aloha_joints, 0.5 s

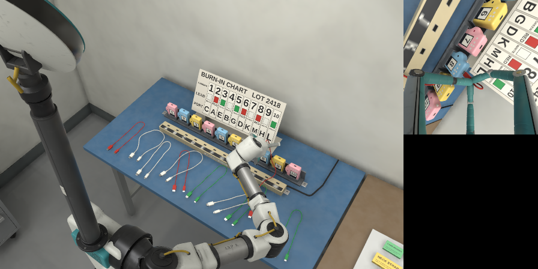R joints 72 33 -80 89 36 -60 59, 833 -119 892, 69 9 -72, 72 8 69, 0, tips 0 -2 164, 7 3 168, -7 3 167. Torso joints 318. Base. Camera -230 -603 2300, 51 41 -75, 58 -81 -4
[1.263, 0.577, -1.398, 1.557, 0.630, -1.052, 1.024, 0.00, 0.000, -0.002, 0.164, 0.007, 0.003, 0.168, -0.007, 0.003, 0.167, 0.318, 0.000, 0.000, 0.000]

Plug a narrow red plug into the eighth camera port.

[1.272, 0.562, -1.398, 1.525, 0.689, -1.064, 0.989, 0.00, 0.000, 0.000, 0.163, -0.003, -0.002, 0.162, 0.002, -0.001, 0.161, 0.317, 0.000, 0.000, 0.000]
